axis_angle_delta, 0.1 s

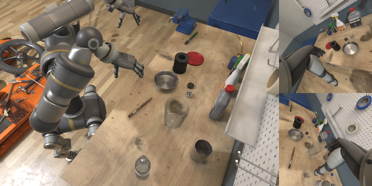R 413 -424 409, 3 -1 -100, 100 -5 3, 74, tips 13 -4 105, 18 82 106, 3 83 105, -10 83 102, -24 84 88. L 495 -57 363, 0 0 -100, -100 0 0, 81, tips 13 10 103, 18 -89 104, 3 -90 105, -11 -90 102, -24 -88 86. Camera 337 -891 919, 15 58 -80, 97 -25 0

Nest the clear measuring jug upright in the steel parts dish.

right position: 3.1 0.1 -3.0; rotation: -0.15 -0.59 -0.79 5.7; gripper: 5.6; thumb: 0.0 1.1 0.0; index: 0.0 -1.0 0.0; middle: 0.0 -1.1 0.0; ring: 0.0 -1.1 0.0; little: 0.1 -0.6 0.3
left position: 0.0 0.0 0.0
